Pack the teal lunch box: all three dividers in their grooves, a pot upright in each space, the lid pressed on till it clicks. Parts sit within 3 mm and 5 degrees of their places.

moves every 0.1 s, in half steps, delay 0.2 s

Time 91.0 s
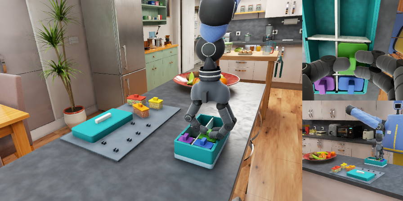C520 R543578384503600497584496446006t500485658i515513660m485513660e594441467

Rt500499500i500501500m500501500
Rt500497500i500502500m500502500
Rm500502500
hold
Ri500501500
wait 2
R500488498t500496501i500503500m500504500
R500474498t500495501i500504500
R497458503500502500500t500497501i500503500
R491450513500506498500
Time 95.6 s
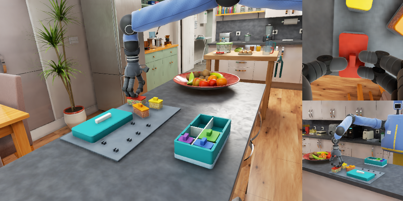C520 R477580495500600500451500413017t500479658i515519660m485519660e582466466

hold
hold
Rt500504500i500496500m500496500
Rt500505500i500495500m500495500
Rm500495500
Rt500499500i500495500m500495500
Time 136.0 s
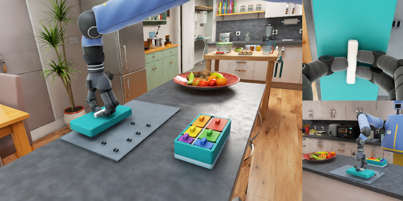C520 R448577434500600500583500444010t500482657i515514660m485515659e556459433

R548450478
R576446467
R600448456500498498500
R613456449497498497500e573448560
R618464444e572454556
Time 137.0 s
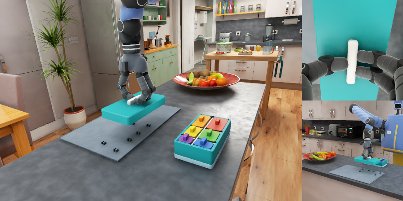C520 R488559418499600500583501445010t500482657i515514660m485515659e585436456

R623494441e552492536
R621498441497498495500e547496532
R618504444e542500529
R609514448
R592518455
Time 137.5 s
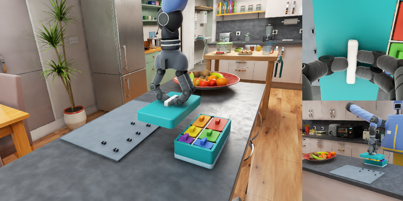C520 R520557404501600499584499446010t500482657i515514660m485515659e600431466

R571526464t500513493i500487493m500488495
R548530476499500496500
R527528485
R508520492
R501510496
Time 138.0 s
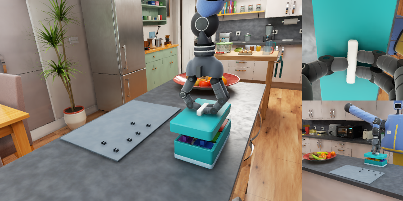C520 R542563395502600499584498446010t500482658i515514660m485514660e605434471

hold
hold
hold
hold
hold
R499498496
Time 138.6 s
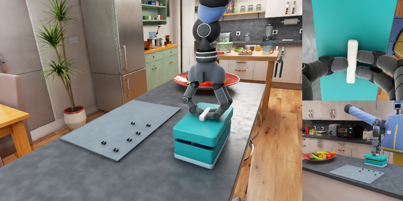C520 R543566394503600498584497446010t500482658i515514660m485514660e604437472

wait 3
R499500496e502498500
R499504496
R499506496
R501508496
R501510496499500502500
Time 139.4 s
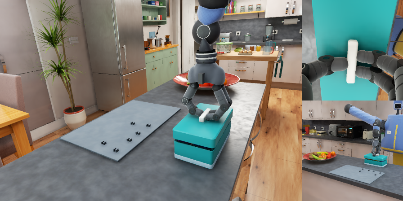C520 R543567394503600498584497446010t500482658i515514660m485514660e604436471

R501510496
R500508498500500500500
R499508496
R499510496
R501510498
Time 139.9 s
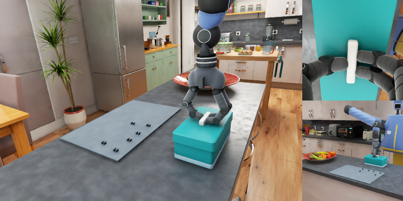C520 R543570394502600498584497446010t500482658i515514660m485514660e603439472

R501510498
R500508498
R499512496
R499514496
R499516496
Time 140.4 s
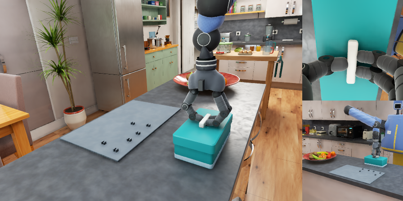C520 R543572394502600498584497446010t500482657i515514659m485514659e602441472

R499518496
R499498496i500488495m500488495
hold
hold
hold
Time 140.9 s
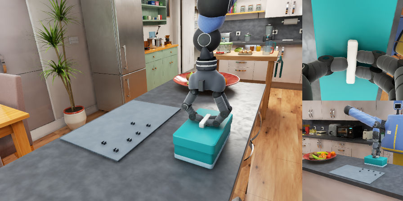C520 R543572394502600498584497446010t500482657i515514659m485514659e602441473

R499500496
hold
R499498496
R499494496
R499492496
R499490496
R499490496
R499490496
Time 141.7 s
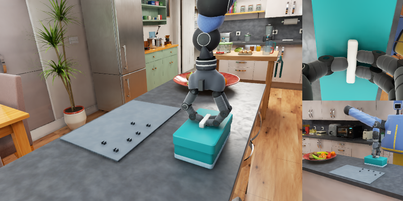C520 R543572394502600498584497446010t500482658i515514660m485514660e603441473

hold
Rt500514491i500488492m500487492
hold
R501496498
hold
hold
hold
R500498498
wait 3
Rt500512493i500490494m500489494
Rt500505498i500495498m500495498
Rt500499500i500501500m500501500
Rt500498500i500502500m500502500
Rt500497500i500503500m500503500
Rt500496500i500503500m500503500
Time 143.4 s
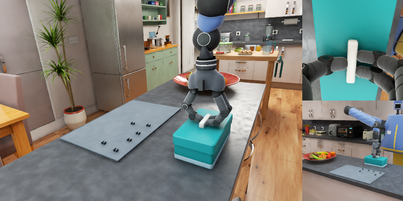C520 R543572394502600498584497446013t500480658i515515660m485515660e603441473

Rt500494500i500507500m500508500
R501498496t500497501m500506500
hold
hold
hold
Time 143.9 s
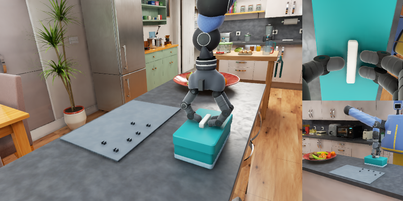C520 R543572394502600498584497446026t500475659i515523660m485523660e603441473

R499488496
R499476496
R501460496
R503448495
R501430496
R501416496e533446492
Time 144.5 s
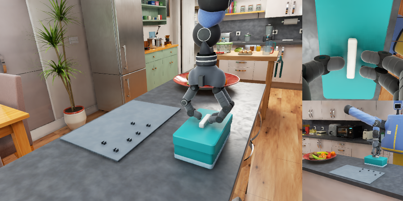C520 R543567393502600498584497446026t500475659i515524660m485523661e604438472

R499412496e534444489
R497416497e534450489
R497432497e529462493
R498446499
R498462499
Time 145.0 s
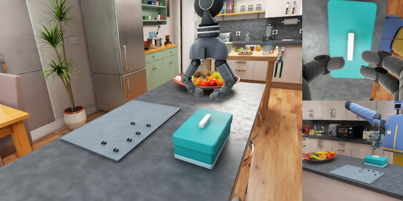C520 R543547393502600498584497446026t500475659i515524660m485523661e612425470

R498474499
R499486496
hold
hold
hold
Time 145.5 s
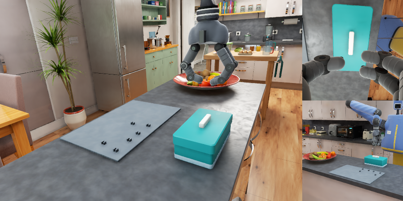C520 R543538394502600498584497446026t500475659i515524660m485523661e616419468

hold
hold
hold
hold
hold
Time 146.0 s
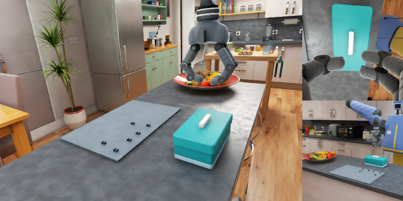C520 R543538394502600498584497446026t500475659i515524660m485523661e616419468

hold
hold
hold
hold
hold
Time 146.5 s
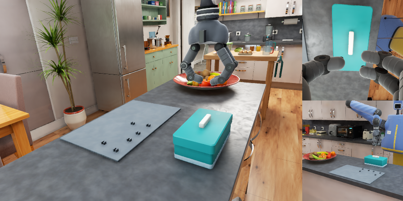C520 R543538394502600498584497446026t500475659i515524660m485523661e616419468

done
